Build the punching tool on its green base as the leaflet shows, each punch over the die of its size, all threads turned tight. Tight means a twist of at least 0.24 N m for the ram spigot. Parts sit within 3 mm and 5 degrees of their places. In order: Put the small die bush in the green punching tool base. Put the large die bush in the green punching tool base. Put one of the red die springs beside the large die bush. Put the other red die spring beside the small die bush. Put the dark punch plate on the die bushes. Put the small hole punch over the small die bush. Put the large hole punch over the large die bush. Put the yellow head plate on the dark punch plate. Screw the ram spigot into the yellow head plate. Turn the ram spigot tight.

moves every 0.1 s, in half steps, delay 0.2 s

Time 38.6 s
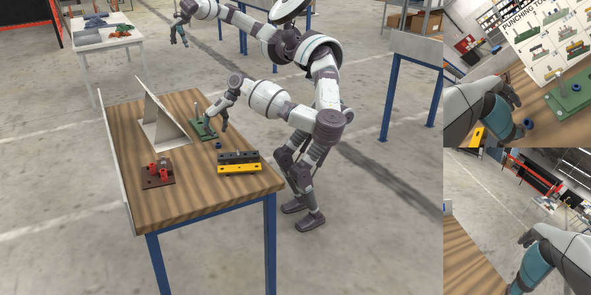C531 R426640794500600499435501576119t521486652i530630654m506630655e506618866 L478705618500600501594500535041t521473653i533412655m509412654e592673556

hold
hold
hold
hold
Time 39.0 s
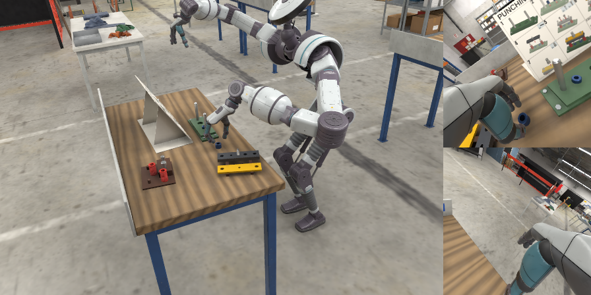C531 R426640794500600499435501576119t521486652i530630654m506630655e506617866 L479708618500600500594500535041t521473653i533412655m509412654e593675556

L498516501
L498530501498500501500e501504502
L500536500
L499528498
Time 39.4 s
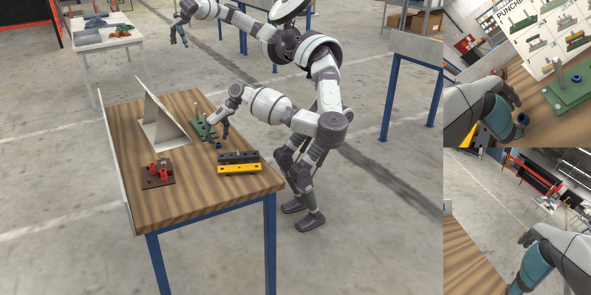C531 R426640794500600499435501576119t521486652i530630654m506630655e506617866 L478711618500600500594500535041t521473653i533412655m509412654e593675556

L500518500
hold
hold
hold
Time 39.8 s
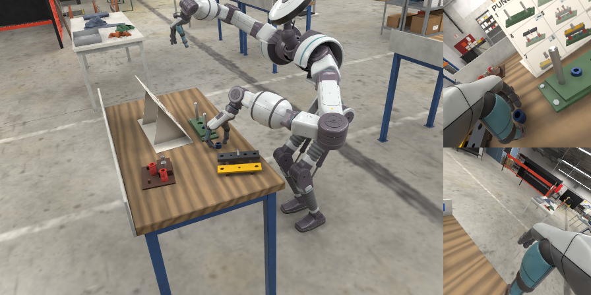C531 R426640794500600499435501576119t521486652i530630654m506630655e506617866 L478715618499600499594501535041t521473653i533412655m509412654e594676556

Lt500496500i500503500m500503500
Lt500494500i500505500m500504500
Li500505500m500504500
Lt500496500i500505500m501504500
Lt500496500i500505500m501504500
Li500505500m500504500
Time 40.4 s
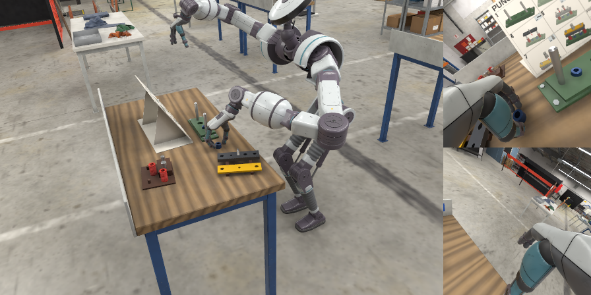C531 R426640794500600499435501576119t521486652i530630654m506630655e506617866 L478715618499600499594501535031t521467653i533417655m509416654e594676556

Lt500497500i500505500m500504500
Lt500501500i500500499m500504500
Lm500504500
Lt500499500i500502500m500499500
